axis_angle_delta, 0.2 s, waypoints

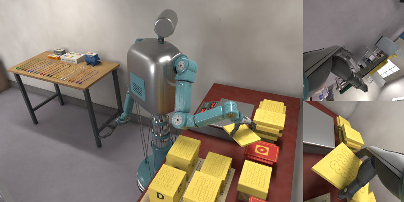R 137 -598 1006, 1 -2 -100, 98 -21 2, 96, tips 15 -23 116, 21 111 121, 4 112 122. L -379 236 740, -92 2 39, 39 1 92, 96, tips 15 12 123, 21 -106 124, 4 -106 125. Base. Camera -810 -1246 1933, 43 72 -54, 83 -55 -7

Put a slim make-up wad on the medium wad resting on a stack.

right position: -3.0 -0.9 0.0; thumb: 0.0 0.1 0.0; index: 0.0 -0.4 0.2; middle: 0.0 -0.1 0.0
left position: 0.0 0.0 0.0
base: 0.0 0.0 0.0
